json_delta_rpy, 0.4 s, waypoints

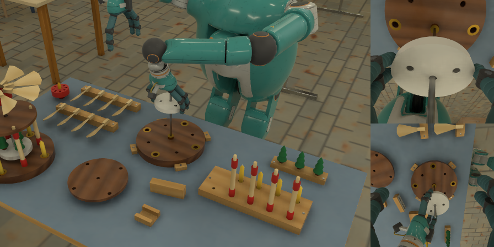R 467 -207 1133, -1 4 -100, -100 -5 0, 115, tips 0 -67 146, 12 65 146, -12 65 147. L 471 -34 946, -31 -2 -95, 7 -100 0, 98, tips 0 59 146, 12 -53 147, -12 -58 147. Base. Camera 1420 624 1709, -68 -43 -59, -53 85 0

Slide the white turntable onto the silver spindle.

{"right": {"position": {"x": 0.0, "y": -0.1, "z": 0.1}, "grip": 0.92, "thumb": {"thumb_x": 0.0, "thumb_y": -0.9, "thumb_z": 0.3}, "index": {"index_x": 0.0, "index_y": 0.3, "index_z": -0.1}, "middle": {"middle_x": 0.0, "middle_y": 0.1, "middle_z": -0.3}}, "left": {"position": {"x": 0.3, "y": -2.4, "z": -56.2}, "rotation": {"roll": 0.0, "pitch": -0.1, "yaw": 0.0}, "grip": 0.66, "thumb": {"thumb_x": 0.0, "thumb_y": -25.0, "thumb_z": 0.0}, "index": {"index_x": 0.0, "index_y": 21.9, "index_z": -0.1}, "middle": {"middle_x": 0.0, "middle_y": 18.2, "middle_z": 0.9}}, "base": {"forward": 0.2, "left": 0.0, "turn_left": 0.0}}
